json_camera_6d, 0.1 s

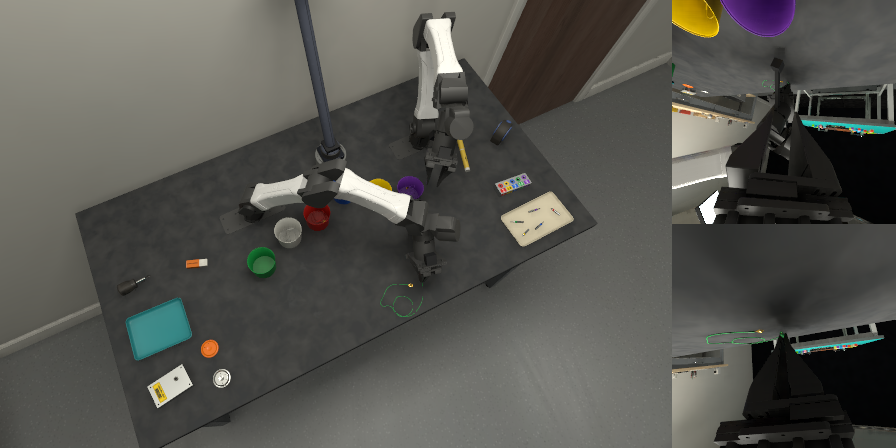R 245 155 1257, 15 92 36, 97 -21 13, 3. L 269 -117 1216, -16 92 35, 98 20 -8, 26. Camera 2033, 0 -41 -91
{"right": {"position": [0.245, 0.155, 1.257], "rotation": [-0.198, -0.328, 0.924, 0.969, -0.209, 0.133], "gripper": 0.003}, "left": {"position": [0.269, -0.117, 1.216], "rotation": [0.142, -0.331, 0.933, 0.977, 0.199, -0.078], "gripper": 0.026}}

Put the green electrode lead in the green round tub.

{"right": {"position": [0.242, 0.141, 1.221], "rotation": [-0.253, -0.281, 0.926, 0.946, -0.270, 0.176], "gripper": 0.000}, "left": {"position": [0.269, -0.117, 1.216], "rotation": [0.141, -0.332, 0.933, 0.977, 0.199, -0.077], "gripper": 0.026}}
